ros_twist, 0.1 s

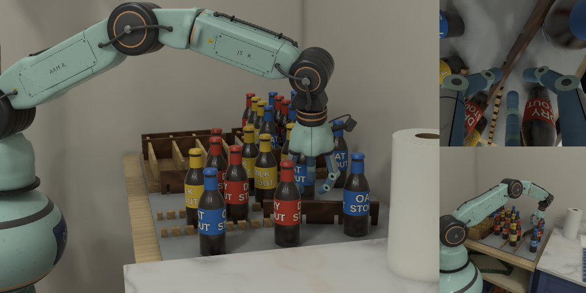R 623 -224 112, 9 26 -96, -30 -91 -27, 32, tips 0 -24 147, 20 12 146, -21 12 146. Base. Camera 226 -1387 511, 17 95 -25, 98 -18 -3

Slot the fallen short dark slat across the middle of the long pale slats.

twist: {linear: {x: 0.004, y: 0.005, z: -0.028}, angular: {x: 0.00, y: 0.00, z: 0.00}}
gripper: {position: 0.032}
thumb: {thumb_x: 0.000, thumb_y: 0.000, thumb_z: 0.000}
index: {index_x: 0.000, index_y: 0.000, index_z: 0.000}
middle: {middle_x: 0.000, middle_y: 0.000, middle_z: 0.000}
cmd_vel: {linear: {x: 0.000, y: 0.000}, angular: {z: 0.00}}
